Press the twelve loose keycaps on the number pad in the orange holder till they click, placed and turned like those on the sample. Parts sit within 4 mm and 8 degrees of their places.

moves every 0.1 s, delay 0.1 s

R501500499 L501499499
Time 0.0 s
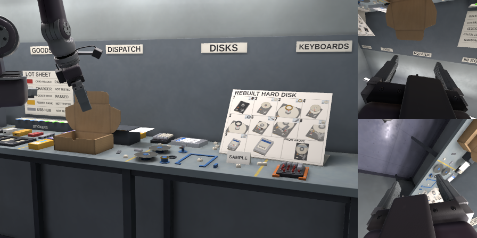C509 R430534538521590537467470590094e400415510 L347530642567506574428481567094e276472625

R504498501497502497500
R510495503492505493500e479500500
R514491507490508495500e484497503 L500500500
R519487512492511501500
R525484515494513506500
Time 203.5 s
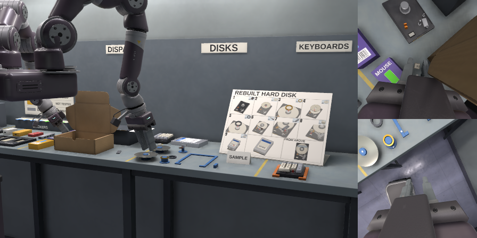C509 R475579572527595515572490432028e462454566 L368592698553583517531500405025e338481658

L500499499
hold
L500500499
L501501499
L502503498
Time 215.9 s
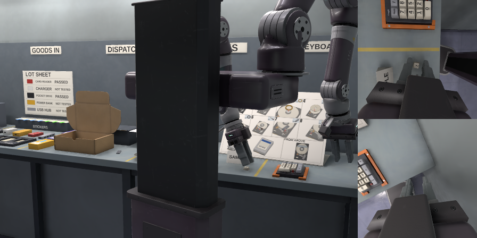C509 R630579536525595517579490439028e617454528 L565593585532593480447499415028e532474585

L495502503513500520500
L497503501510500515500
L498503500507500510500
hold
L498501499
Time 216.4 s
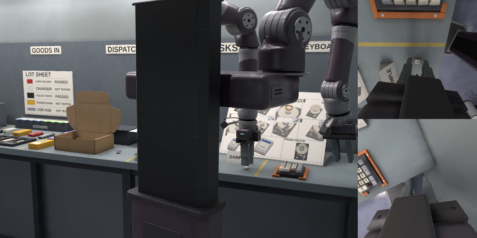C509 R630579536525595517579490439028e617454528 L564594586501600499447500415028e555468582

hold
hold
hold
hold
hold
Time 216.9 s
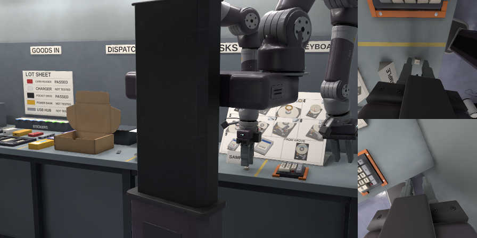C509 R630579536525595517579490439028e617454528 L564594586500600500447500415028e556469582

L499501499500499500500
L500503499
L500503499500498500500
L500503499
L499503499
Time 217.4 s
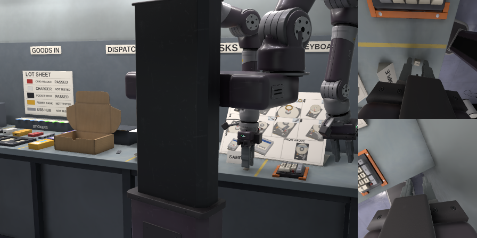C509 R630579536525595517579490439028e617454528 L564596585499600500449500414028e557470582

L499504500
L499504500
L499504500
L499504500
L499504500
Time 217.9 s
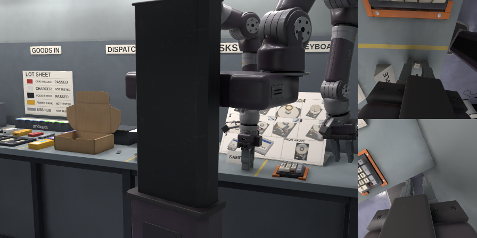C509 R630579536525595517579490439028e617454528 L564598585499600500449500414028e557472582

L498504499
L499499500
hold
L499499500
L498500499
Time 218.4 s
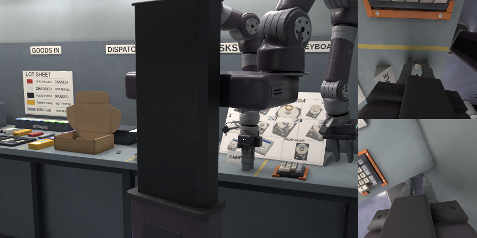C509 R630579536525595517579490439028e617454528 L564599586499600500449500414028e557473582

hold
hold
L498499499500500500485
hold
hold
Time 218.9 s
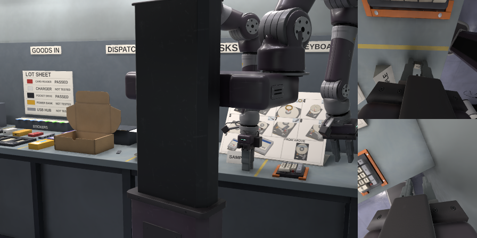C509 R630579536525595517579490439028e617454528 L564599585499600500449500414017e557473582

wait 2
L499500500500500500495
hold
L498500500
L498497500
L498492500
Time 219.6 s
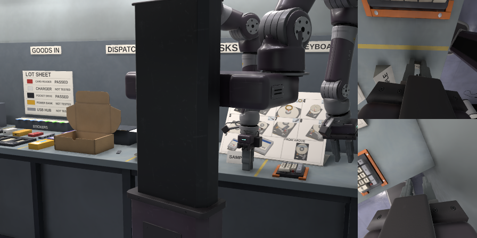C509 R630579536525595517579490439028e617454528 L564599585499600500449500414017e557473582

L499484500
L499476499
L500472498504503500500
L503475497512509501500
L509482493520513500500
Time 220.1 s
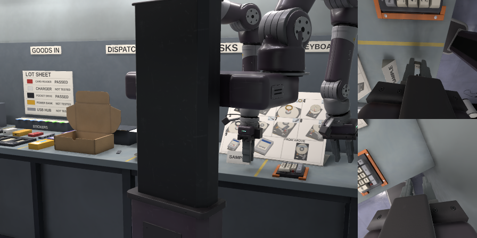C509 R630579536525595517579490439028e617454528 L565589585500600502448502415017e556464580

L523490486522513491500e508498450
L536496478514507481500e508505458
L546499471497495475500
L548499470483486477500
L545498472478485486500
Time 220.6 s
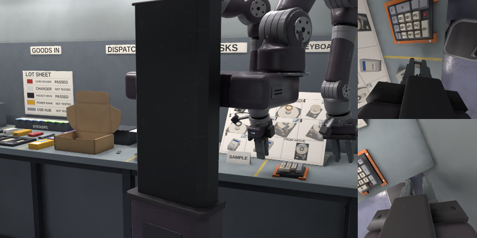C509 R630579535525595517579490439028e617454528 L580585576522594525444533424017e559462561

L540498476480487495500
L529498482486491508500
L519498490493494518500
L514498492496497522500
L509503495497498519500
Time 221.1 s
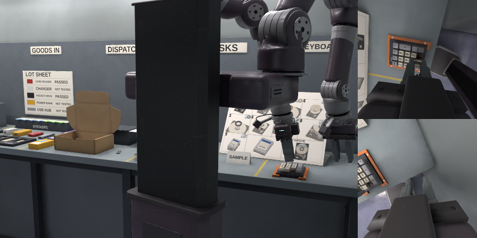C509 R630579536525595517579490439028e617454528 L598584565519598503462510408017e559465560

L503512496498499512500
L499515499499499505500
L497508500
L498501500
hold
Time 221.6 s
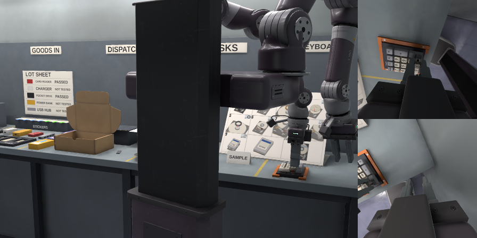C509 R630579536525595517579490439028e617454528 L601589564499600500463500407017e565473559

hold
hold
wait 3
L498500500
L498502499
L498503499
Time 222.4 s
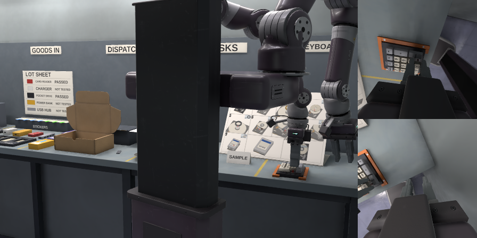C509 R630579536525595517579490439028e617454528 L601589564500600500463500407017e564473559

L498504499
L498504499
L498504499
Re499500500 L498504499e507501500
L499504500
